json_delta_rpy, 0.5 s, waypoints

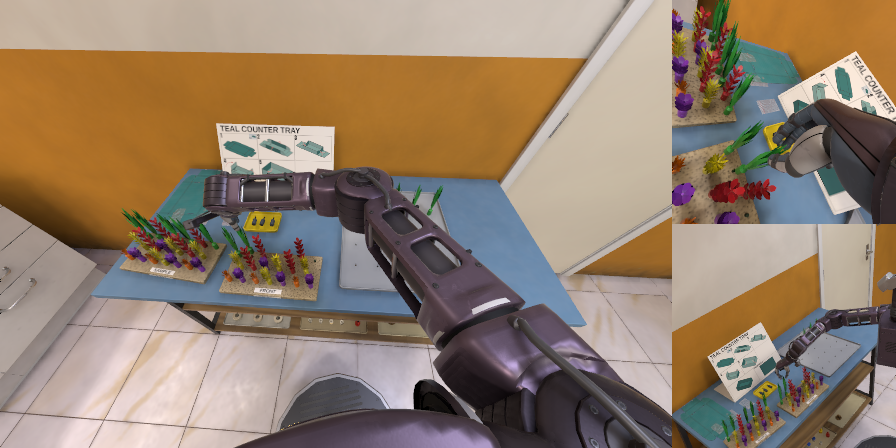R 561 172 182, 0 0 -100, 94 34 0, 13, tips 13 27 105, 20 52 105, 5 53 105, -9 36 47, -18 35 43. Base. Head -12 50. Camera 127 -16 644, 63 -13 -77, -20 -98 0

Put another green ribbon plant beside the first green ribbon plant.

{"arm": {"position": {"x": -0.2, "y": 0.0, "z": -9.4}, "rotation": {"roll": 0.1, "pitch": -0.1, "yaw": 0.0}, "grip": 0.00, "thumb": {"thumb_x": 0.9, "thumb_y": 9.1, "thumb_z": -2.5}, "index": {"index_x": -0.9, "index_y": -4.7, "index_z": -1.3}, "middle": {"middle_x": 0.0, "middle_y": -4.3, "middle_z": -1.6}, "ring": {"ring_x": -0.5, "ring_y": -0.5, "ring_z": 0.3}, "little": {"little_x": 0.3, "little_y": 0.1, "little_z": 0.2}}}
